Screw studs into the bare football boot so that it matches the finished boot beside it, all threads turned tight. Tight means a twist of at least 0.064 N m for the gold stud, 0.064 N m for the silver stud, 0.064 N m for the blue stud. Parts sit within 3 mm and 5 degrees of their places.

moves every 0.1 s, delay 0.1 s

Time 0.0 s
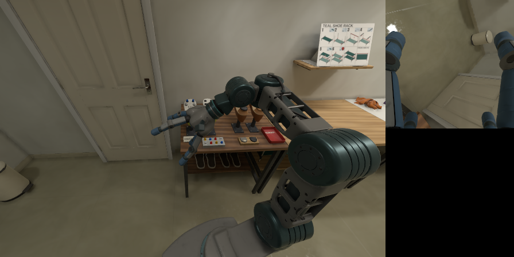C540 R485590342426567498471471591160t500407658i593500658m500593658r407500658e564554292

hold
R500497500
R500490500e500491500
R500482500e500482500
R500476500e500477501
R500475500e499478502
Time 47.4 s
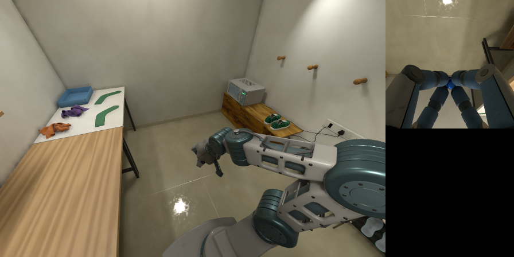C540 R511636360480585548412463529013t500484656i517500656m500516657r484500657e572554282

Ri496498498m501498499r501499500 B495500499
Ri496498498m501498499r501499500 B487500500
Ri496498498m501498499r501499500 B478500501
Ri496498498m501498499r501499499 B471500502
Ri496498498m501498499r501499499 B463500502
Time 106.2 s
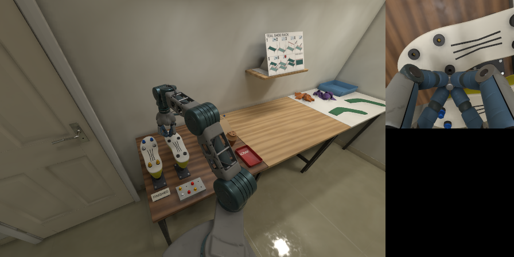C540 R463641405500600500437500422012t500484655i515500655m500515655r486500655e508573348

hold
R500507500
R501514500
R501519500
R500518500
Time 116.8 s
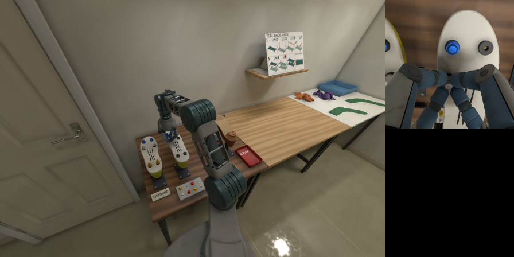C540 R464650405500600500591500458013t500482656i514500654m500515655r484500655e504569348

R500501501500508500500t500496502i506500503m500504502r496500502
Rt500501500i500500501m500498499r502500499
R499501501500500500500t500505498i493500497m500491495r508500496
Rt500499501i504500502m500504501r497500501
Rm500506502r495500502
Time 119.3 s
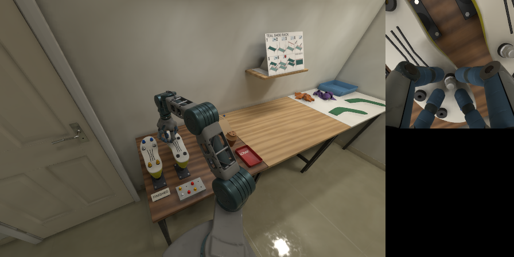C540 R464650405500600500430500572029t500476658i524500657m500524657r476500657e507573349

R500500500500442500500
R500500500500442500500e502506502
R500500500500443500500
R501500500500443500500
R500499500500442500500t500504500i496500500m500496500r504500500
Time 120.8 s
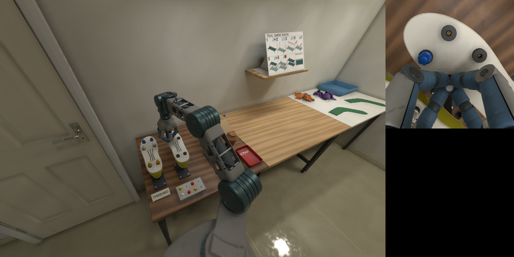C540 R464650405500600500543500410011t500485655i514500654m500515655r484500655e509577349

R500499500500522500500
R500500500500544500500
R500500500500555500500e500500500
R500500500500558500500
R500500501500558500500
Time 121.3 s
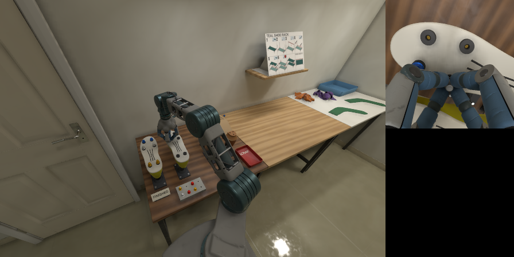C540 R464650405500600500495500400011t500485655i514500655m500515655r484500655e509576349

R500500501500558500500
R500500501500558500500
R500500501500558500500
R500500501500558500500
R500500502500558500500e500500500
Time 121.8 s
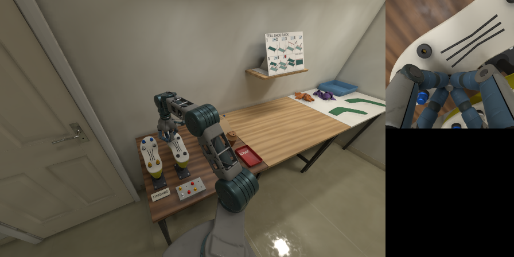C540 R464651405500600500411500454011t500485655i514500655m500515655r484500655e508574349

R500500502500558500500
R501500502500558500500i488500493
R501500502500558500500
R501500502500558500500
R501500502500558500500
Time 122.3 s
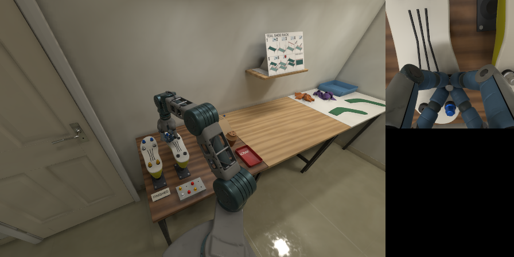C540 R463651405500600500415500553011t500485655i514500655m500515655r485500655e507573349

R501500502500558500500e501500500
R501500502500558500500
R502500501500558500500
R502500501500559500500
R502500501501559500500
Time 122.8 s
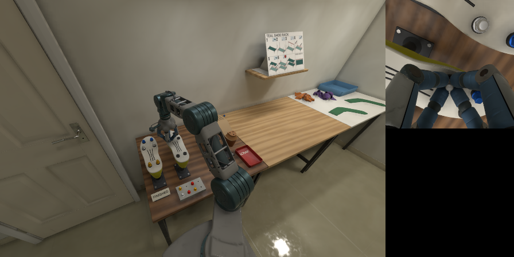C540 R463651405500600500502500600011t500485655i514500654m500515655r485500655e506572349

R502500501500558500500
R502500501500558500500
R502500501500558500500e500499500
R502500501500558500500
R502500501500558500500
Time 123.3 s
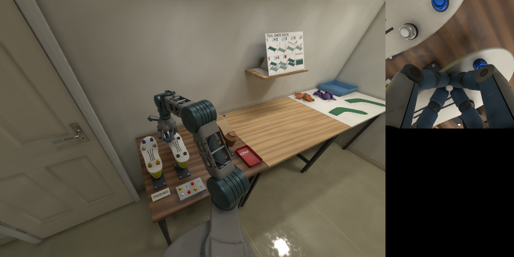C540 R463651405500600500587500549011t500485655i514500654m500515655r484500655e505570348

R501500500500558500500
R501500500500558500500
R501500500500554500500t500504498i492500495m500491495r510500494
R501500500500536500500t500501499i497500498m500497498r504500498
R501500500500516500500t500501500i499500500m500499500r501500500
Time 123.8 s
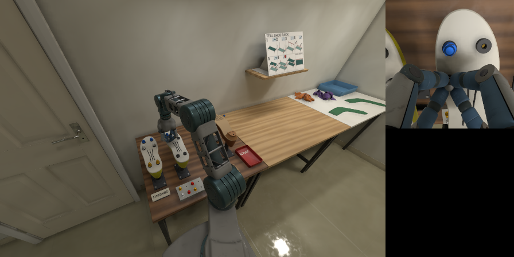C540 R463651405500600500587500451011t500485655i514500654m500515655r484500655e504568347

Rt500501500i499500500m500499500r501500500
Rt500501500i499500500m500499500
hold
hold
R500500500500499500500t500498499i502500499m500501499r499500499
R500500500500494500500m500502499
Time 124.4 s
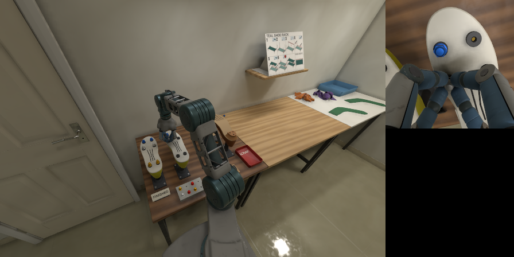C540 R464651405500600500579500439013t500484655i515500655m500516656r483500656e504568347

R500500500500476500500i502500499r499500499
R500500500500457500500i501500500e504504502
R500500500500447500500
R501500500500444500500t500501500
R500500500500442500500
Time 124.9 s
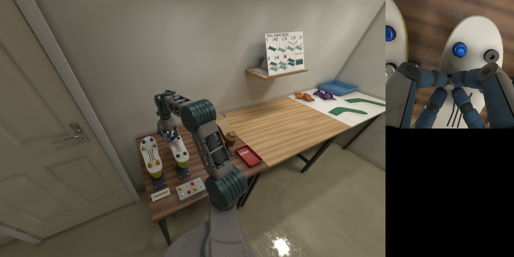C540 R464651405500600500600500496017t500482654i517500654m500518655r481500655e504569348

R500500500500442500500t500500501i501500501m500501501r499500501
R501500500500443500500
R500500500500443500500e504505501
R500500500500442500500
R500500500500442500500t500499500i501500500m500501500r499500500
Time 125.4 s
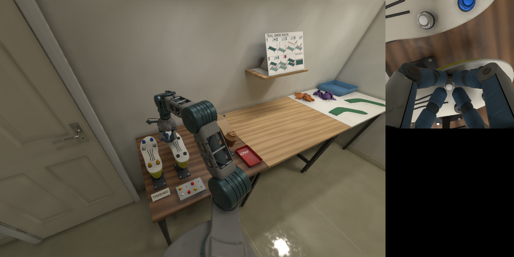C540 R464651405500600500554500584018t500482656i518500655m500519656r480500656e506571348

R500500500500442500500
R499499500500442500500
R501499500500443500500t500498501i502500502m500502501r498500501
R501500500500443500500t500497501i503500502m500503501r498500501e504505501
R500500500500442500500i503500502m500503502r498500501
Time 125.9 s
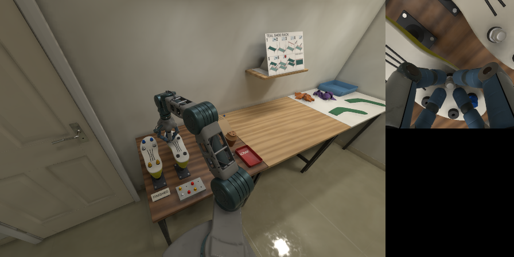C540 R464650405500600500455500589021t500480656i520500656m500520656r479500656e507572348

R500500500500442500500t500498501i503500501r498500501
R499500500500443500500
R500500500500443500500
R500500500500442500500
R500500500500442500500
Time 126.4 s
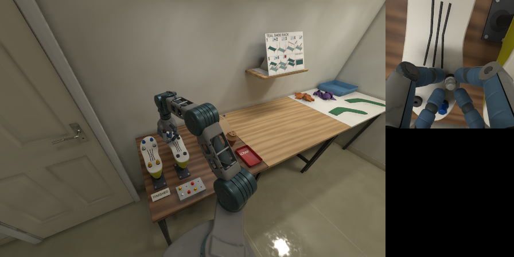C540 R464650405500600500400500507027t500477657i523500657m500523658r477500657e508574349

R500500500500442500500e503506501
R500500500500443500500m500499500r501500500
R501500500500443500500t500503499i495500498m500494498r506500498
R500500500500442500500t500502500i497500500m500498500r502500500
R499500500501442500500t500504499i494500498m500494498r506500498
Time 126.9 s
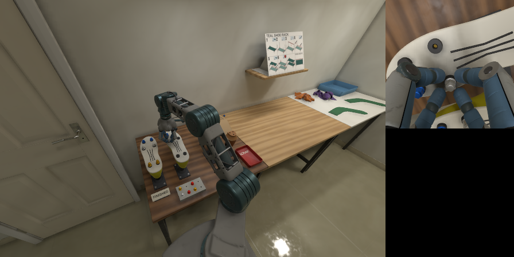C540 R464651405500600499443499418023t500478657i521500657m500520657r480500657e509576349

R500500500501443500500t500500501i500500501m500501501r499500501
R500500500500443500500t500503499i496500498m500494498r505500498
R500500500500446500500t500503501i497500501m500497501r503500501e502505501
R500500500500464500500t500504501i497500501
R501500500500484500500t500503501m500502501r497500501
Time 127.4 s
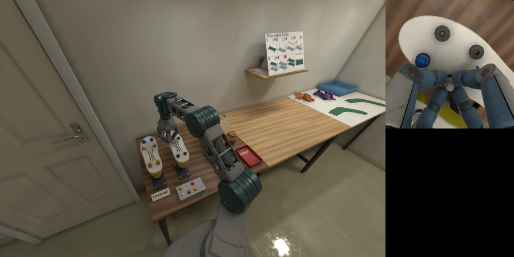C540 R464651405500600500537500407016t500482657i517500656m500517657r483500657e509577349

R501500501500495500500t500505500i497500501
R500500501500502500500t500501500i496500501
R500500500500522500500t500503498i497500498m500495498r505500498
R500500499500544500500t500505497i494500496m500490496r510500496
R500500499500555500500t500506497i493500495m500489496r511500496
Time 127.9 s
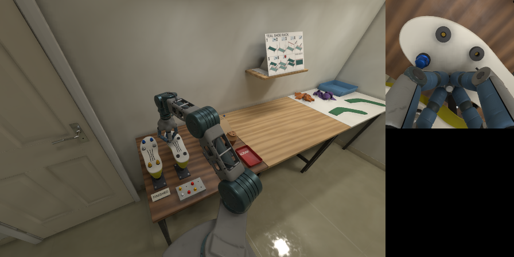C540 R464651405500600500525500403013t500486657i514500657m500518657r481500657e509577350

R500499500500557500500t500506497i491500495m500489495r511500495
R500499500500558500500t500507496i489500494m500487494r512500494e500498499
R499499500500558500500t500508496i488500493m500485492r514500493
R499499500500558500500t500509495i486500492m500484491r515500492
R499499501500558500500t500510495i484500491m500482490r517500491
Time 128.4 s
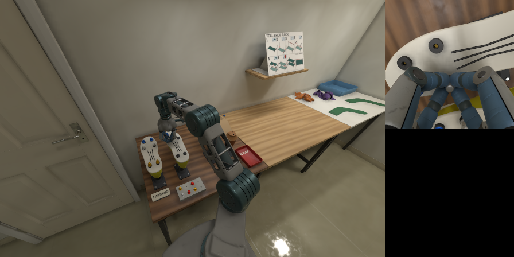C540 R464651405500600500430500429010t500487656i514500656m500516657r483500657e509576349

R499499501500558500500e499499500
R499499501500558500500
R500499502500558500500m501482490
R500499502500558500500
R500499502500558500500
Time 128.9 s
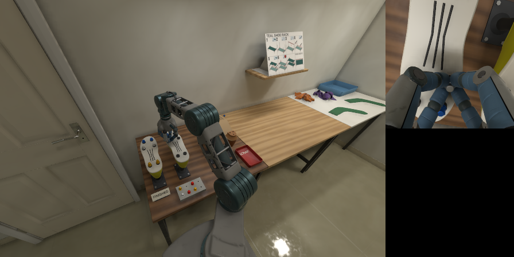C540 R464651405500600500403500524010t500487656i514500656m500516657r484500656e508574349

R500499502500558500500e499498500
R500499503501558500500
R501499503501558500500t500509495m501482490
R501499503500559500500m501482490
R501499502500559500500m502483490e500500501
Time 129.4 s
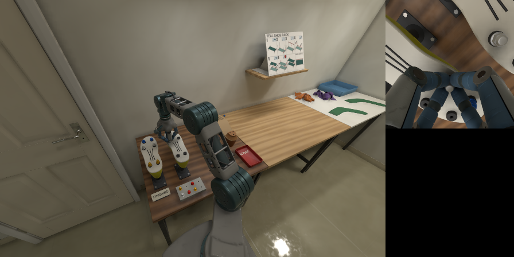C540 R463651405500600500471500596010t500487657i514500656m500516657r484500657e507572349

R502499502500558500500i485499491m502483490r517499491
R502499502500558500500i485499491m502483490r517499491
R502499502500558500500i485499491m502483490r517499491
R502499501501558500500i485499491m502483490r517499491
R503499501501559500500i485499492m502483491r517499491
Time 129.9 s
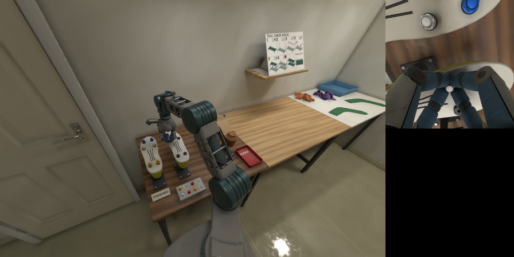C540 R463651405500600500568500574010t500487657i514500656m500516657r484500657e506571349

R503499501500559500500i485499492m502483491r517499491
R502499501500558500500i485499492m502483491r517499491e500499499
R502499500500558500500i485499492m502482491r517499491
R502499500500558500500i485499492m503482491r517499491
R502499500500555500500t500507497i489499494m502487493r513499494
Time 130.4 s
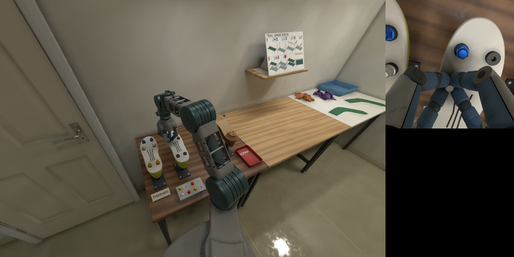C540 R463651405500600500598500478010t500487656i514500656m500516657r484500657e505570348

R502499500500536500500t500502499i496500498m501495498r505500498
R501499500500516500500t500499500i501500500m500501500r499500500
Rt500497500i503500500m500503500r497500500
Rt500497499i503500499m500503499r497500499
hold
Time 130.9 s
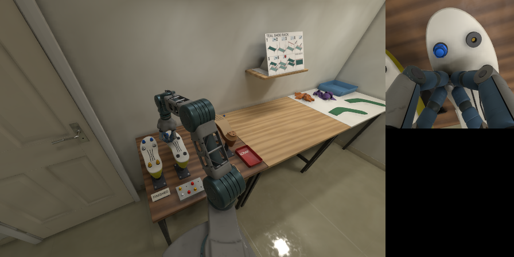C540 R463651405500600500579500439015t500484657i516500657m500518657r481500657e504569347

Rt500499500i502500500m500501500
Rt500498501i502500501r501500501
R500500500500488500500t500497501i503500501m500501501r501500501
R500500500500466500500r500500501
R500500500500449500500
R501500500500443500500
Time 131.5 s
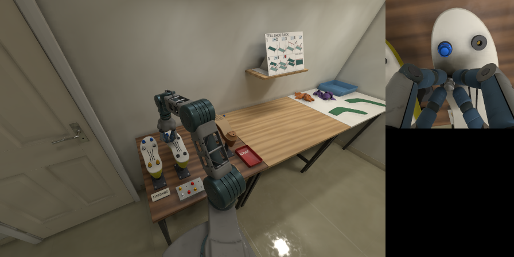C540 R463651405500600500590500457021t500480657i519500657m500520657r480500657e504569348

R500500499500442500500e505505501
R500500500500442500500
R500500500500442500500
R500500500500442500500
R500500500500443500500
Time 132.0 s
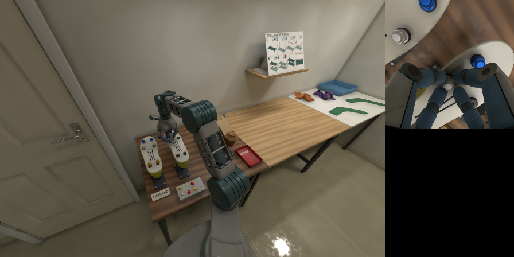C540 R463651405500600500583500556021t500480657i520500657m500520658r480500657e505570348

R501499500500443500500
R500500500500442500500
R500500500500442500500e504505502
R500500500500443500500
R500500500500443500500
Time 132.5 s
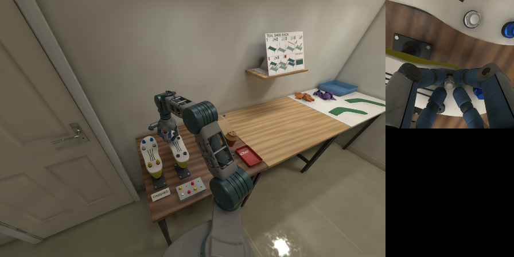C540 R464651405500600500494500600021t500480657i520500657m500520658r480500657e507572349

R500500500500442500500
R500500500500442500500
R500500500500442500500
R500500500500443500500e503506501
R499500500500443500500
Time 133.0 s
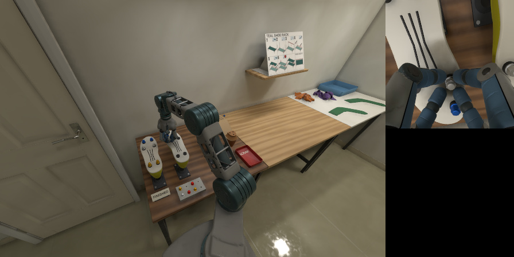C540 R464651405500600500411500546021t500480657i520500657m500520658r480500657e507573349

R501500500500442500500
R500500500500442500500
R499500500501442500500
R500500500501443500500
R500500500500443500500
